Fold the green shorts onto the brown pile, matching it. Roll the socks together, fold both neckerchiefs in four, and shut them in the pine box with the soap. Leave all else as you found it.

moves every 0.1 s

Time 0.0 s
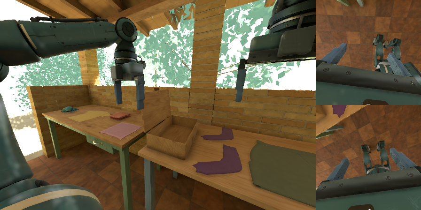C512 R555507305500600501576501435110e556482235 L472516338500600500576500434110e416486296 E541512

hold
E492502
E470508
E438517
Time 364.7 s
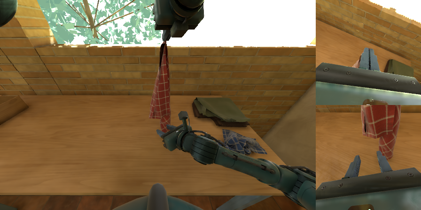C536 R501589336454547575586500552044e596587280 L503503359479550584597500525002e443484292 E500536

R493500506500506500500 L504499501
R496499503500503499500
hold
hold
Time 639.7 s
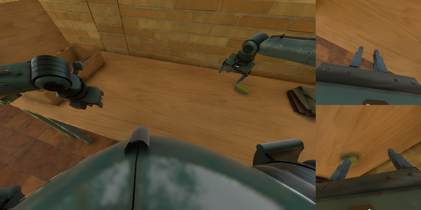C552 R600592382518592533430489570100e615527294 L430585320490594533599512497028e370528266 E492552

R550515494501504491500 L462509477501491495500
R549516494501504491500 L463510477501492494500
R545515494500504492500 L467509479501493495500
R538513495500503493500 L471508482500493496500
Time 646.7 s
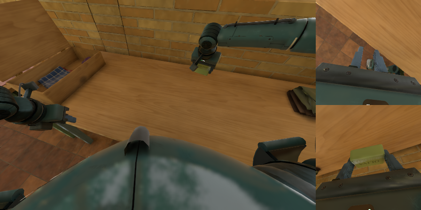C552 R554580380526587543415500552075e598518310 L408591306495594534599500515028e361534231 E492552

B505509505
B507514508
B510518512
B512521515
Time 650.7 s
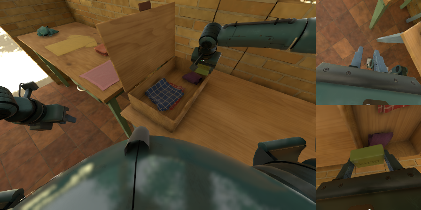C552 R555580380526587542415500552075e600518308 L408591306495594534599500515028e363534229 E492552

B529526502
B525522502
B520517502
B514512501
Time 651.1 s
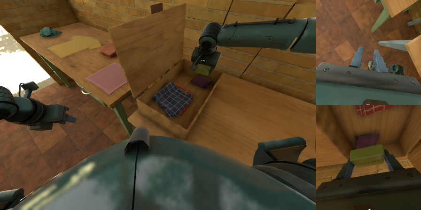C552 R555580380526587542415500552075e599518309 L408591306495594534599500515028e362534230 E492552

B508507500
hold
hold
hold
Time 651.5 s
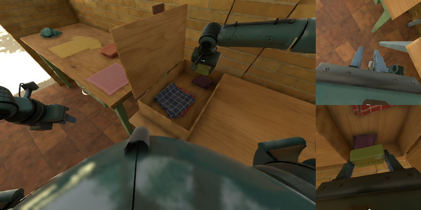C552 R555580380526587543415500552075e597518310 L408591306495594534599500515028e361534231 E492552

hold
hold
R498502502
R496506504500501500500
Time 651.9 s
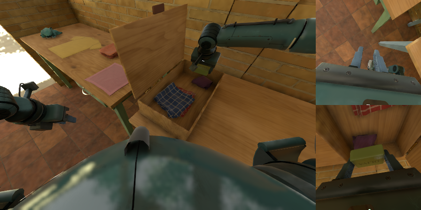C552 R554581381526587542415500553075e597518310 L408591306495594534599500515028e361534231 E492552

R493510507
R491513509500501500500
R491517510500502500500
R490520510500502500500
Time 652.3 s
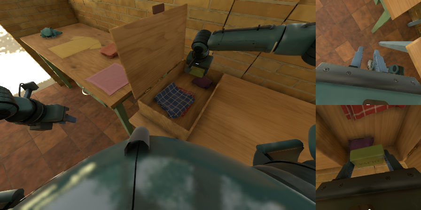C552 R550587385527587541416500555075e592521314 L408591306495594534599500515028e361534231 E492552

R490521510501502500500
R492521508501502500500
R494522507500502500500
R494522506500502500500
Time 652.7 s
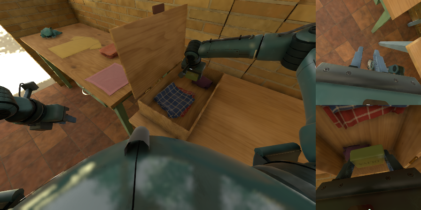C552 R547597388529587541418500557075e586526318 L408591306495594534599500515028e361534231 E492552

R495523505
R496524504e489510506
R496525503500500500500e490510505
R497524503500501500500e491511504
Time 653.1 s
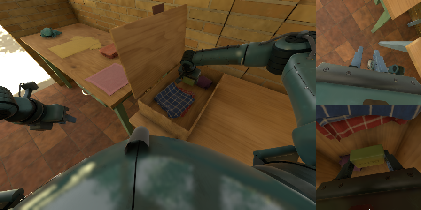C552 R545608390529587540419500558075e582531321 L408591306495594534599500515028e361534231 E492552

R498522501
R500519500
R500514500
R500510500
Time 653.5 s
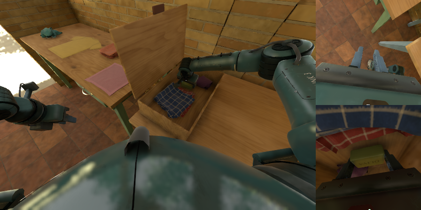C552 R545615390529587540419500559075e579535322 L408591306495594534599500515028e361534231 E492552

R500504500
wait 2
R500500500
hold
R500501500
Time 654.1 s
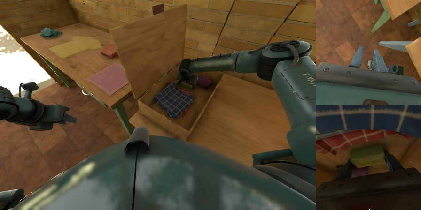C552 R545616390529587540419500559075e579536322 L408591306495594534599500515028e361534231 E492552

R500502500
hold
hold
R500501500500500500490
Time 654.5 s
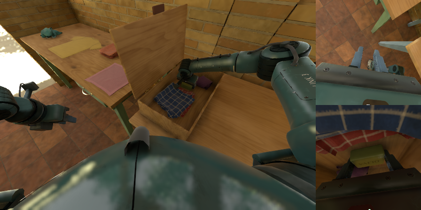C552 R545616390529587540419500559075e579536322 L408591306495594534599500515028e361534231 E492552

hold
R500501500500500500517
hold
R500500500
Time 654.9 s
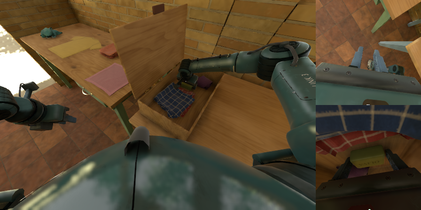C552 R545617390529587540419500559092e579536322 L408591306495594534599500515028e361534231 E492552

hold
hold
hold
R500493499
R500485498
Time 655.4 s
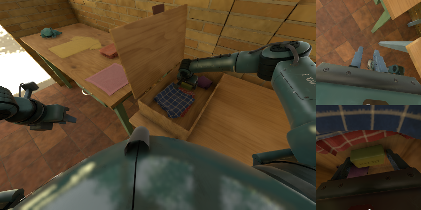C552 R545616390529587540419500559092e579536322 L408591306495594534599500515028e361534231 E492552

R500476497
R499469496
R498461495
R497457494500500500494e507476495
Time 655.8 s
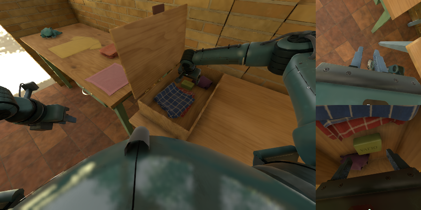C552 R544602388529587541419500559092e583529320 L408591306495594534599500515028e361534231 E492552

R495455494e505476495
R494455495500501500495e502479496
R492455495e499480497
R490456495499500500495e497479497
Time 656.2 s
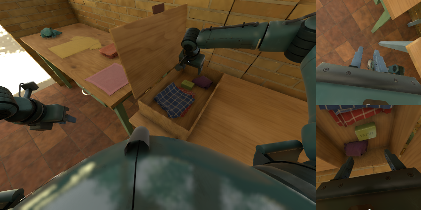C552 R542583386529586541419499559082e584520318 L408591306495594534599500515028e361534231 E492552

R488456494e495479497
R488456495500500500496e494480497
R488456495e492480497
R488456496500500500495
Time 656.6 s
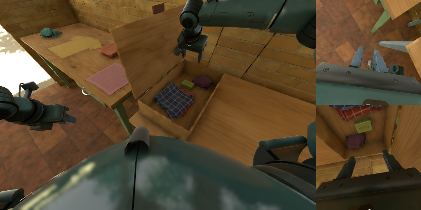C552 R537563383529587540419500559073e582511317 L408591306495594534599500515028e361534231 E492552

R487456496
R486455497501500501495
R485453497502501502500
R484451497502501502495e485478495
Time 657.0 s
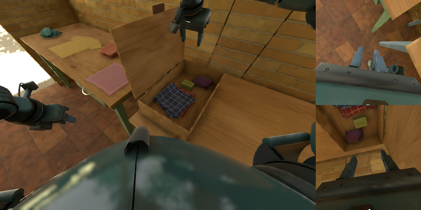C552 R531544382528587541419498559063e577503316 L408591306495594534599500515028e361534231 E492552

R482450498502500502500e482477495
R481450499502500503495e479479496
R480455501502500503500
R478461503503500503497
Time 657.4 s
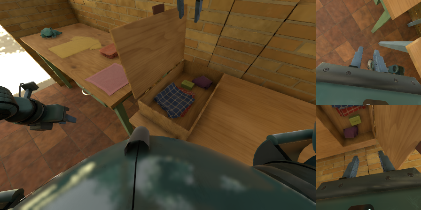C552 R523523381524587544419493559053e569494314 L408591306495594534599500515028e361534231 E492552

R476471505503500503500
R474479508503500503500
R470486513503500504500
R465490518504500504500
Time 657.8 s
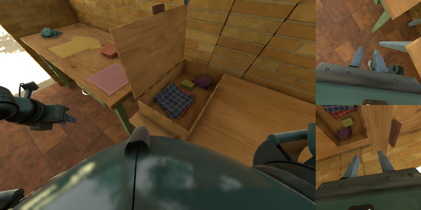C552 R512513384520586547420487559050e556492314 L408591306495594534599500515028e361534231 E492552

R462494521504500504500
R464495521504500504500
R472497517503500503500
R481498512502500502500
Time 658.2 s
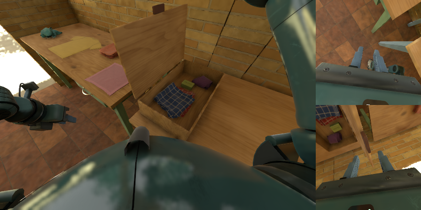C552 R497512392515585550421480558050e536494314 L408591306495594534599500515028e361534231 E492552

R491499507
hold
hold
R500499500
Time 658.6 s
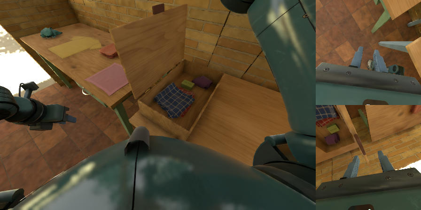C552 R494511394515585551421479558050e530496313 L408591306495594534599500515028e361534231 E492552

hold
hold
R501504499500500500497
R501508497500500500490
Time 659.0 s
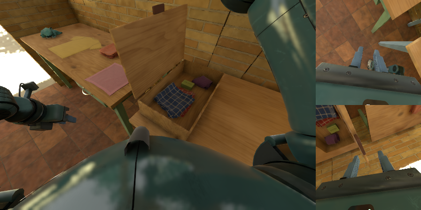C552 R494512393515585551421479558049e531496313 L408591306495594534599500515028e361534231 E492552

R502514496499500499500
R502518495499500499493e519499504
R503520496499500499500
R503518497499500499497
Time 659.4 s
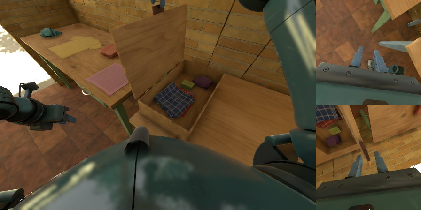C552 R495519392516585551421480558033e539496315 L408591306495594534599500515028e361534231 E492552

R502516498
R501511499499500499500
hold
R500502500
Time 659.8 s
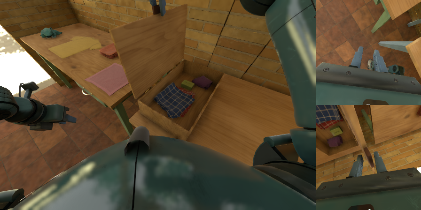C552 R496523391517585550421482558030e541497316 L408591306495594534599500515028e361534231 E492552

hold
hold
R503499498500500501500
R507499495501499502500
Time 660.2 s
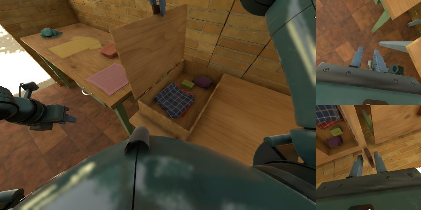C552 R496523391517585550421482558030e543497317 L408591306495594534599500515028e361534231 E492552

R511498491501499503500
R515499488501500504500
R519499486501500504500
R521500485501500505500
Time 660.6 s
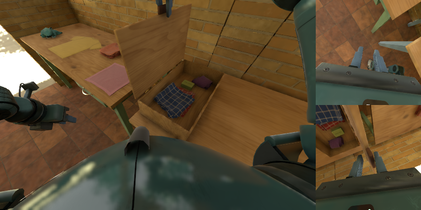C552 R502523386512585552421476557030e556496316 L408591306495594534599500515028e361534231 E492552

R522501484501500505500
R522502483501499505500
R522504483501499505500
R521505483500499505500e535503490
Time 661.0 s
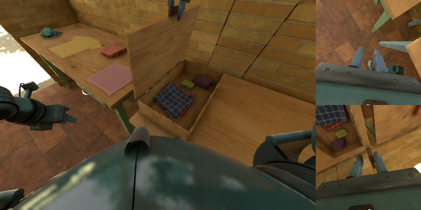C552 R512523379505584554423469556030e573497314 L408591306495594534599500515028e361534231 E492552

R521505484500499505500e533504489
R521506484500499506500e534507488
R521507484500499506500
R521508485499499506500
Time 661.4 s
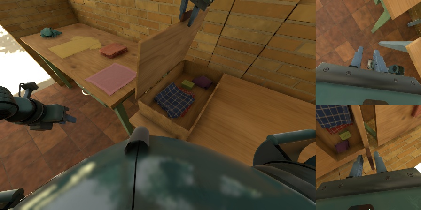C552 R521526372497584554425462554030e588499309 L408591306495594534599500515028e361534231 E492552

R520510485499499506500
R520511485499498506500
R520512485499498506500
R519512486499498506500
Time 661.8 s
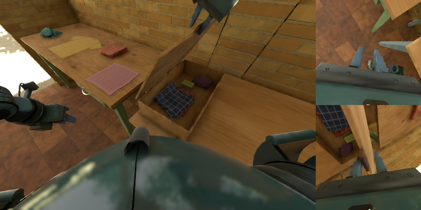C552 R530530366488584553427456553030e601506303 L408591306495594534599500515028e361534231 E492552

R518514486499498505500
R518514486499498505500
R518515486499498506500
R517516487499498506500
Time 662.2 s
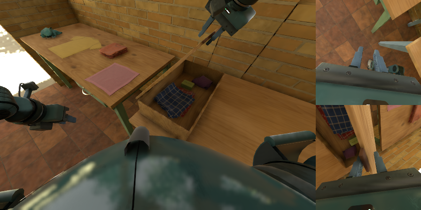C552 R538536360479583552430450551030e611513295 L408591306495594534599500515028e361534231 E492552

R517517488500498506500
R516518488500497506500
R516519488500497506500
R515519488499497506500
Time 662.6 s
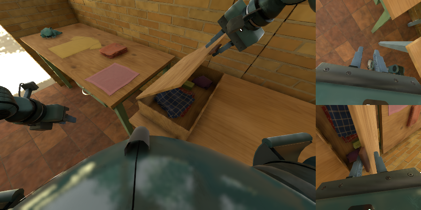C552 R545544355470581551433444549030e620522285 L408591306495594534599500515028e361534231 E492552

R514520489499497506500
R513521490500498506500
R513522490500498506500
R512522490500497506500
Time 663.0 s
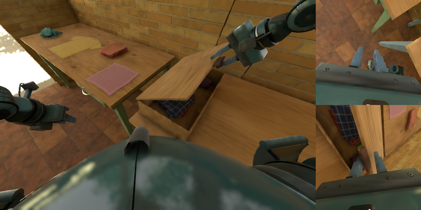C552 R552553350461578549436439547030e626529273 L408591306495594534599500515028e361534231 E492552

R512522491500497506500
R511523492500497506500
R510523493501498506500
R509523493501498505500
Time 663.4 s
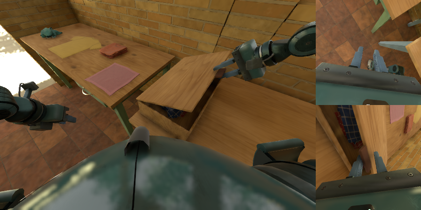C552 R556563347452574548440433544030e629534262 L408591306495594534599500515028e361534231 E492552

R508525493501498505500
R507525494501498505500
R506523495501498505500
R505519496501498504500e499507489
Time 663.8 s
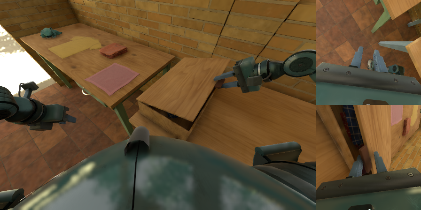C552 R560574344445569547444428541030e630536254 L408591306495594534599500515028e361534231 E492552

R504515498501499503500e500506493
R502510499501499502500
R501506499
hold
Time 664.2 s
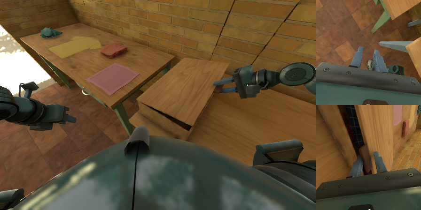C552 R561579344442567547446426539030e630538252 L408591306495594534599500515028e361534231 E492552

R500499500
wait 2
R500501500
R501504499500500501500
R501508499501500502500
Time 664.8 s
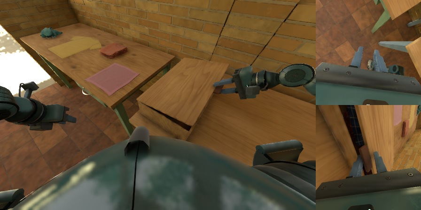C552 R561580344442566547447425539030e630538252 L408591306495594534599500515028e361534231 E492552

R502511499501499503500
R502512499501499503500
R501513499501499503500
R501512498501499502500
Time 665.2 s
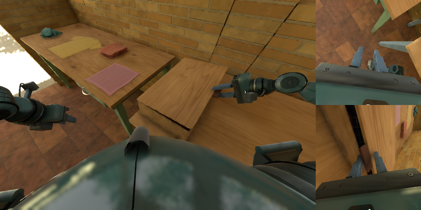C552 R562585343438563547449422537030e630538251 L408591306495594534599500515028e361534231 E492552

R501512498501499502500
R501512499502499503500
R501513499502499503500
R500512500501500503500
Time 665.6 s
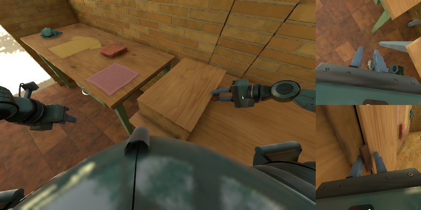C552 R562591343435559548452419535030e630539251 L408591306495594534599500515028e361534231 E492552

R500511500501500503500
R500509500
R501507500501500501500
hold
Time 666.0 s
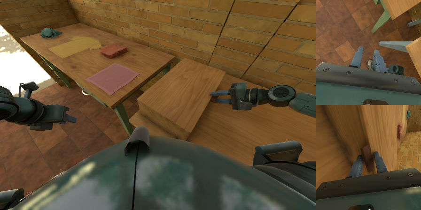C552 R562593343433556549455417533031e630539251 L408591306495594534599500515028e361534231 E492552

hold
hold
R501504499499500499505 L500500500500500500505
hold
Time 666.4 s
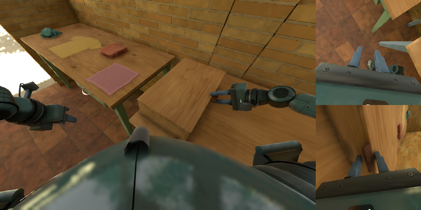C552 R563594343433556549455417533037e630539251 L408591306495594534599500515033e361534231 E492552

R500502500
hold
R501501499500499500512 L500500501500500500511
R502500498
R507499495500500500515 L500500500500500500513
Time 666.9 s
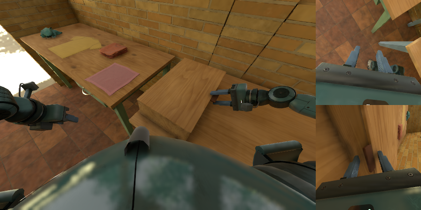C552 R563594342433556549455417533049e630539250 L408591306495594534599500515044e361534231 E492552

R516498488
R524498482499501498511 L500500500500500500511
R527497480499501496500
R526496480498502494505 L500500500500500500507
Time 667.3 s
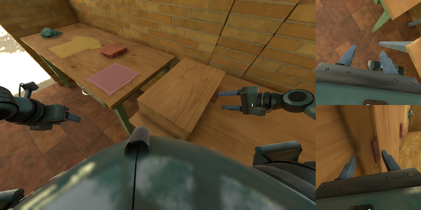C552 R572593336435558549453419534068e629541239 L408591306495594534599500515064e361534231 E492552

R525492481497503492500
R523487482496503490506 L500500500500500500506
R521483482496503489500
R520479482497503489505 L500500500500500500506
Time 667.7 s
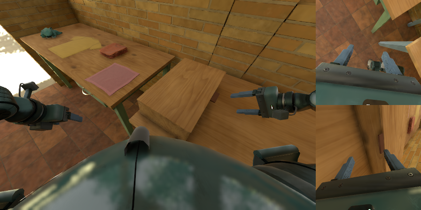C552 R582588328446569549444428540079e627538228 L408591306495594534599500515076e361534231 E492552

R519474482497504490500e493496476
R517472483497503491504e493498482 L500500500500500500505e500500500
R513473485497503491500e495497486
R510477489498502493500e497496492 Le500498500
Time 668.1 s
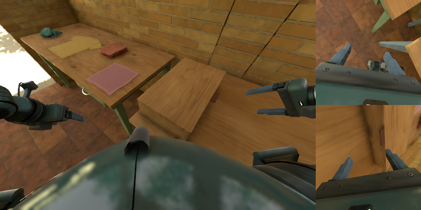C552 R590576320460578548436438546088e624536219 L408590306495594534599500515088e361534231 E492552

R506483492498501495500
R504488496499501497500
hold
R500499500500500500503 L500500500500500500503
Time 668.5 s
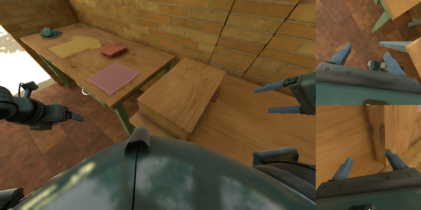C552 R592571318465581547434443548088e623535218 L408591306495594534599500515088e361534231 E492552

hold
hold
hold
hold
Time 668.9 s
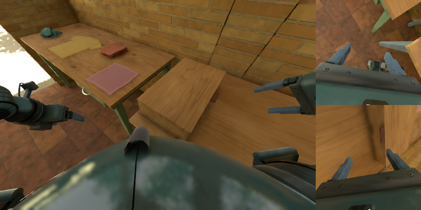C552 R592571318465581547434443548091e623535218 L408591306495594534599500515091e361534231 E492552

hold
hold
hold
hold
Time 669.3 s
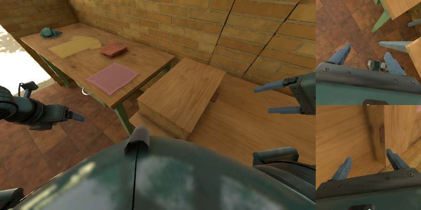C552 R592571318465581547434443548091e623535218 L408591306495594534599500515091e361534231 E492552

hold
hold
hold
hold
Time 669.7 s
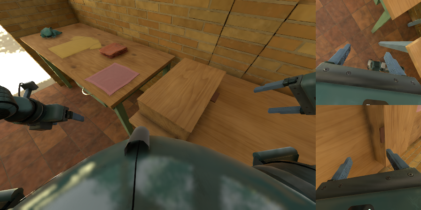C552 R592571318465581547434443548091e623535218 L408591306495594534599500515091e361534231 E492552

done
